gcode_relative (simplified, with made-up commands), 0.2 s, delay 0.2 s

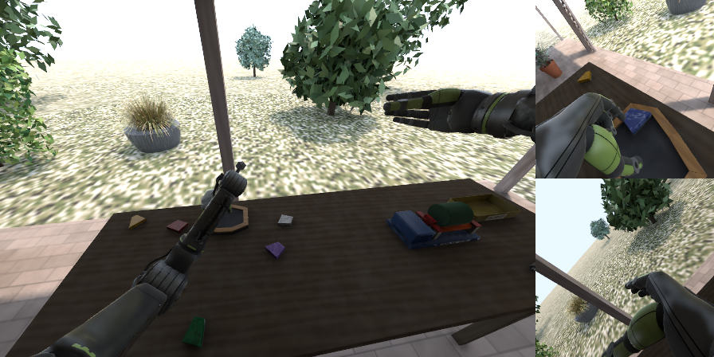R 534 -200 479, 40 90 -15, 91 -42 -8, 96, tips 15 -12 123, 21 106 124, 4 106 125, -13 107 122, -28 104 102. L 583 254 69, 23 -3 -97, -15 -99 0, 41, tips 15 -8 124, 15 -85 125, 7 -44 74, -10 -41 64, -22 -39 59. Base. Camera 109 10 566, 81 10 -58, 12 -99 0

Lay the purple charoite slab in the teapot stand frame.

T2 G91 G1 X-7.9 Y-15.5 Z-0.1 A0.7 B2.1 C-7.9 S40.8
T2 M100 (ring) 0.0 1.0 1.0
